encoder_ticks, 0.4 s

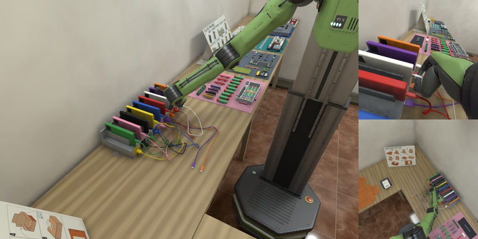R joints 19 35 43 -97 162, 304 -588 80, -1 -39 -92, -100 -5 3, 0, tips 18 36 106, 19 54 108, 7 45 62, -10 44 56. Torso joints 884. Base. Camera 1056 40 789, -61 -48 -63, -60 80 -2
2259,2445,2539,944,3897,0,18,36,106,19,54,108,7,45,62,-10,44,56,884,0,0,2048

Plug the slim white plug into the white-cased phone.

2278,2447,2506,957,3895,0,18,43,103,20,47,104,7,44,63,-10,44,56,884,0,0,2048
